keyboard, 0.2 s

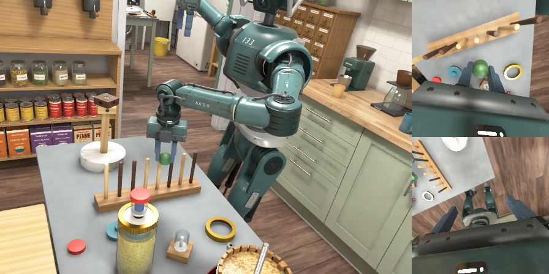R -46 226 1247, -1 100 0, -29 0 96, 110. L -38 530 854, 3 100 3, 100 -3 -3, 33. Base. Camera 1518, 7 46 89, 99 -16 0

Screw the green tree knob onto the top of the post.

L> a35 r18 w28 q3 x33
